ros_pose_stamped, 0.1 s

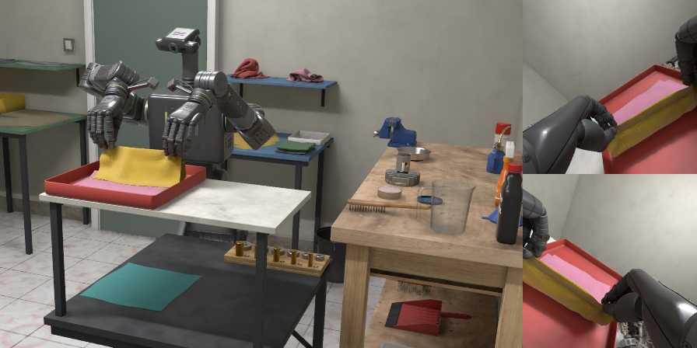R 710 11 412, 24 10 -96, 97 -6 24, 0, tips 14 41 125, 22 50 126, 3 50 125, -13 47 122, -28 49 109. L 730 190 411, 21 -15 -96, -96 14 -23, 0, tips 16 -45 122, 22 -57 125, 4 -54 124, -12 -52 122, -28 -54 110. Base. Camera 2230 745 767, -95 -20 -25, -22 98 3
right_pose: {position: {x: 0.7096, y: 0.0111, z: 0.4121}, orientation: {x: 0.718, y: 0.684, z: 0.125, w: 0.046}}
right_gripper: {position: 0.0000}
right_thumb: {thumb_x: 0.0138, thumb_y: 0.0413, thumb_z: 0.1248}
right_index: {index_x: 0.0220, index_y: 0.0502, index_z: 0.1256}
right_middle: {middle_x: 0.0035, middle_y: 0.0499, middle_z: 0.1254}
right_ring: {ring_x: -0.0127, ring_y: 0.0473, ring_z: 0.1219}
right_little: {little_x: -0.0279, little_y: 0.0494, little_z: 0.1093}
left_pose: {position: {x: 0.7297, y: 0.1899, z: 0.4108}, orientation: {x: -0.643, y: 0.754, z: -0.129, w: 0.031}}
left_gripper: {position: 0.0000}
left_thumb: {thumb_x: 0.0157, thumb_y: -0.0448, thumb_z: 0.1216}
left_index: {index_x: 0.0216, index_y: -0.0574, index_z: 0.1254}
left_middle: {middle_x: 0.0042, middle_y: -0.0544, middle_z: 0.1237}
left_ring: {ring_x: -0.0123, ring_y: -0.0518, ring_z: 0.1219}
left_little: {little_x: -0.0278, little_y: -0.0538, little_z: 0.1095}
base: {forward: 0.0000, left: 0.0000, turn_left: 0.000}

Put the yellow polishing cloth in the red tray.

right_pose: {position: {x: 0.6984, y: 0.0127, z: 0.4028}, orientation: {x: 0.719, y: 0.684, z: 0.120, w: 0.039}}
right_gripper: {position: 0.0004}
right_thumb: {thumb_x: 0.0184, thumb_y: 0.0718, thumb_z: 0.1100}
right_index: {index_x: 0.0188, index_y: 0.0313, index_z: 0.1177}
right_middle: {middle_x: 0.0047, middle_y: 0.0417, middle_z: 0.1205}
right_ring: {ring_x: -0.0127, ring_y: 0.0475, ring_z: 0.1219}
right_little: {little_x: -0.0279, little_y: 0.0493, little_z: 0.1094}
left_pose: {position: {x: 0.7192, y: 0.1902, z: 0.4014}, orientation: {x: -0.644, y: 0.755, z: -0.122, w: 0.025}}
left_thumb: {thumb_x: 0.0181, thumb_y: -0.0639, thumb_z: 0.1122}
left_index: {index_x: 0.0205, index_y: -0.0429, index_z: 0.1198}
left_middle: {middle_x: 0.0043, middle_y: -0.0510, middle_z: 0.1223}
left_ring: {ring_x: -0.0123, ring_y: -0.0517, ring_z: 0.1219}
left_little: {little_x: -0.0277, little_y: -0.0537, little_z: 0.1095}
